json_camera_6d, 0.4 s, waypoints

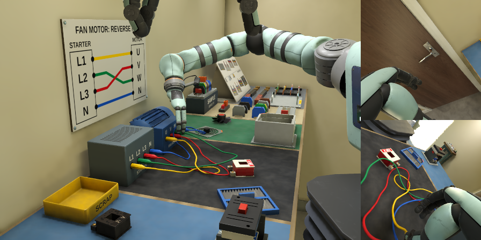R -1 23 1030, 1 96 27, 8 27 -96, 31, tips 12 17 105, 20 61 105, 6 61 105. L 14 -81 280, 1 96 27, 100 -1 2, 80, tips 13 6 104, 18 -86 105, 3 -86 105. Base. Camera 391, -1 -96 -27
{"right": {"position": [-0.001, 0.023, 1.030], "rotation": [0.997, -0.027, 0.073, 0.077, 0.271, -0.959], "gripper": 0.031, "thumb": [0.012, 0.017, 0.105], "index": [0.020, 0.061, 0.105], "middle": [0.006, 0.061, 0.105]}, "left": {"position": [0.014, -0.081, 0.280], "rotation": [-0.020, -0.272, 0.962, 1.000, -0.012, 0.017], "gripper": 0.080, "thumb": [0.013, 0.006, 0.104], "index": [0.018, -0.086, 0.105], "middle": [0.003, -0.086, 0.105]}, "base": [0.000, 0.000, 0.000]}

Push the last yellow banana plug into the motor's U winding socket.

{"right": {"position": [0.049, -0.043, 1.008], "rotation": [0.997, -0.027, 0.072, 0.077, 0.271, -0.959], "gripper": 0.040, "thumb": [0.012, 0.013, 0.105], "index": [0.020, 0.067, 0.105], "middle": [0.006, 0.066, 0.105]}, "left": {"position": [0.014, -0.081, 0.280], "rotation": [-0.020, -0.274, 0.962, 1.000, -0.012, 0.017], "gripper": 0.080, "thumb": [0.013, 0.007, 0.105], "index": [0.018, -0.086, 0.106], "middle": [0.003, -0.086, 0.105]}, "base": [0.000, 0.000, 0.000]}
